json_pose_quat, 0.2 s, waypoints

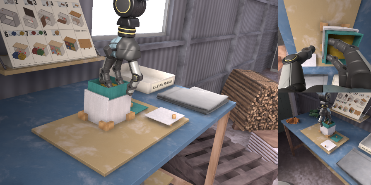R 780 183 960, 5 0 -100, 99 15 5, 110, tips 0 -43 176, 30 15 178, 0 91 178, -30 15 178. Camera 131 775 1246, 65 -69 -33, -70 -70 10
{"arm": {"position": [0.780, 0.183, 0.960], "rotation": [0.019, 0.652, 0.758, 0.018], "gripper": 0.110, "thumb": [0.000, -0.043, 0.176], "index": [0.030, 0.015, 0.178], "middle": [0.000, 0.091, 0.178], "ring": [-0.030, 0.015, 0.178]}}

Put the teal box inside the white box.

{"arm": {"position": [0.779, 0.183, 0.931], "rotation": [0.021, 0.652, 0.758, 0.020], "gripper": 0.126, "index": [0.030, 0.007, 0.174], "middle": [0.000, 0.107, 0.170], "ring": [-0.030, 0.007, 0.174]}}
